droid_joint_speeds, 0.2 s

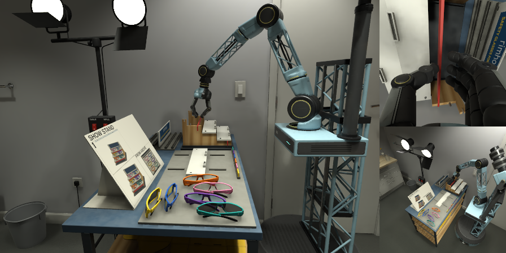R joints 33 18 5 112 5 41 -32, 617 -277 189, 19 0 -98, 98 -1 19, 15, tips 0 -20 176, 30 18 178, 0 18 178, -30 18 178. Torso joints 443. Base. Camera 527 1260 452, 10 -97 -22, -99 -9 -3

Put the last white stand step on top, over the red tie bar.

[-0.14, -0.24, 0.01, -0.04, -0.05, 0.28, 0.20, 0.77, 0.000, -0.037, 0.000, 0.000, 0.033, 0.000, 0.000, 0.033, 0.000, 0.000, 0.033, 0.000, -0.001, 0.000, 0.000, 0.00]
